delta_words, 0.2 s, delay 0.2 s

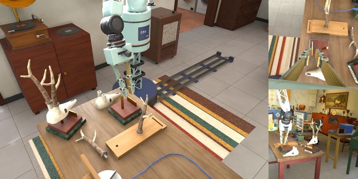R -37 630 833, 20 94 -26, -81 1 -58, 22. Camera 746, 0 60 80, 100 1 0

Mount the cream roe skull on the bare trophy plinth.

R left 24 up 14 away 7 tipaway 4 cw 16
